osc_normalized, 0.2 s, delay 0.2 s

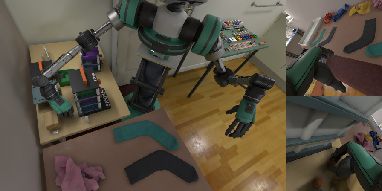R 544 -339 819, 9 -2 -100, 16 99 0, 8, tips 15 34 124, 24 56 126, 6 58 125, -10 40 62, -21 40 56. L 380 430 1045, 0 0 -100, -100 0 0, 96, tips 15 12 123, 21 -106 124, 4 -106 126, -13 -107 122, -28 -104 102. Base. Camera 825 50 1599, -60 -5 -80, -32 93 18

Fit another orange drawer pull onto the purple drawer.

[0.000, -0.001, 0.038, 0.000, 0.000, 0.000, 1.00, -0.005, 0.006, -0.001, 0.000, 0.000, 0.000, 0.000, 0.000, 0.000, 0.000, 0.003, -0.009, -0.001, 0.004, -0.008, 0.000, 0.000, 0.000, 0.000, 0.000, 0.000, -1.00, 0.000, 0.000, 0.000, 0.000, 0.000, 0.000, 0.000, 0.000, 0.000, 0.000, 0.000, 0.000, 0.000, 0.000, 0.000, 0.000, 0.000, 0.000]
